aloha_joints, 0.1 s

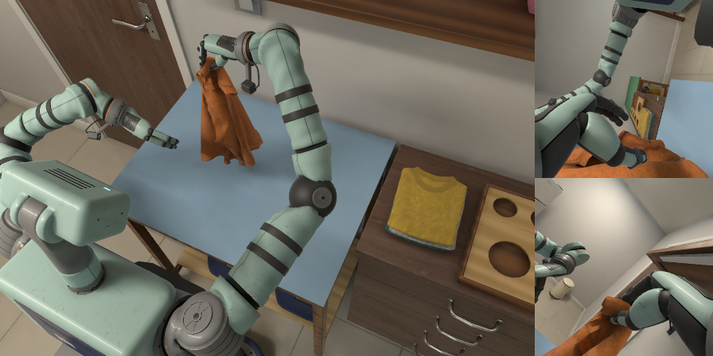R joints 100 39 -34 66 146 -83 -10, 536 23 491, 0 57 -82, 1 82 57, 0, tips 12 30 105, 18 42 105, 3 44 107. L joints 61 71 -22 125 132 -64 -31, 417 105 325, 43 -41 -81, 28 91 -31, 48, tips 13 -9 105, 17 -70 105, 4 -70 105. Torso joints 219. Base. Camera -14 -481 1125, 45 32 -83, 46 -88 -10
[1.056, 1.245, -0.380, 2.189, 2.295, -1.113, -0.544, 0.60, 0.013, -0.009, 0.105, 0.017, -0.070, 0.105, 0.004, -0.070, 0.105, 1.750, 0.673, -0.600, 1.147, 2.548, -1.450, -0.179, 0.00, 0.012, 0.030, 0.105, 0.018, 0.042, 0.105, 0.003, 0.044, 0.107, 0.219, 0.000, 0.000, 0.000]

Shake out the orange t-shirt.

[1.020, 1.194, -0.359, 2.193, 2.287, -1.137, -0.674, 0.60, 0.013, -0.009, 0.105, 0.017, -0.070, 0.105, 0.004, -0.070, 0.105, 1.758, 0.660, -0.602, 1.133, 2.541, -1.446, -0.183, 0.00, 0.018, 0.070, 0.082, 0.013, 0.016, 0.089, 0.005, 0.027, 0.097, 0.219, 0.000, 0.000, 0.000]
